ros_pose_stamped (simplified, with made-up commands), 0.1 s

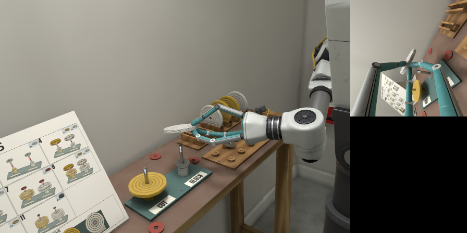R 417 46 139, 91 39 -13, -21 19 -96, 5, tips 0 -13 198, 5 5 197, -5 5 197. Base. Camera -159 565 515, 72 -57 -39, -65 -75 -10
pose: {position: {x: 0.4174, y: 0.0462, z: 0.1390}, orientation: {x: -0.566, y: 0.493, z: -0.288, w: 0.595}}
gripper: {position: 0.0052}
thumb: {thumb_x: 0.0000, thumb_y: -0.0126, thumb_z: 0.1977}
index: {index_x: 0.0051, index_y: 0.0051, index_z: 0.1967}
middle: {middle_x: -0.0050, middle_y: 0.0052, middle_z: 0.1969}
base: {forward: 0.0000, left: 0.0000, turn_left: 0.000}

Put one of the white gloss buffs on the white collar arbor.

pose: {position: {x: 0.3993, y: 0.0704, z: 0.1106}, orientation: {x: -0.597, y: 0.382, z: -0.365, w: 0.604}}
gripper: {position: 0.0029}
thumb: {thumb_x: 0.0000, thumb_y: 0.0030, thumb_z: 0.1928}
index: {index_x: -0.0089, index_y: -0.0059, index_z: 0.1897}
middle: {middle_x: 0.0094, middle_y: -0.0059, middle_z: 0.1900}
